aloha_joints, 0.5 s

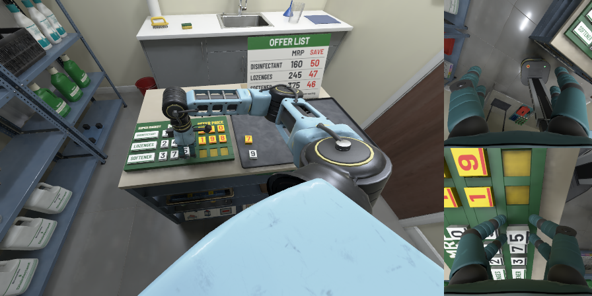R joints 66 46 -71 110 -106 96 94, 443 -162 53, 1 0 -100, -83 55 -1, 35, tips 19 -26 131, 19 25 131, -19 26 131, -19 -26 131. L joints 133 52 -116 94 -64 97 -52, 472 273 277, 0 0 -100, 0 -100 0, 112, tips 19 66 131, 19 -66 131, -19 -66 131, -19 66 131. Torso joints 718. Base. Head -40 54. Camera 110 -46 528, 44 -37 -81, -64 -77 0
[2.327, 0.905, -2.033, 1.639, -1.118, 1.700, -0.914, 1.00, 0.019, 0.066, 0.131, 0.019, -0.066, 0.131, -0.019, -0.066, 0.131, -0.019, 0.066, 0.131, 1.148, 0.796, -1.243, 1.920, -1.848, 1.681, 1.643, 0.31, 0.019, -0.026, 0.131, 0.019, 0.025, 0.131, -0.019, 0.026, 0.131, -0.019, -0.026, 0.131, 0.718, 0.000, 0.000, 0.000, -0.698, 0.948]

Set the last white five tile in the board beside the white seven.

[2.327, 0.905, -2.033, 1.639, -1.118, 1.700, -0.913, 1.00, 0.019, 0.066, 0.131, 0.019, -0.066, 0.131, -0.019, -0.066, 0.131, -0.019, 0.066, 0.131, 1.134, 0.785, -1.257, 1.904, -1.868, 1.661, 1.631, 0.34, 0.019, -0.026, 0.131, 0.019, 0.027, 0.131, -0.019, 0.022, 0.130, -0.019, -0.022, 0.130, 0.718, 0.000, 0.000, 0.000, -0.697, 0.948]
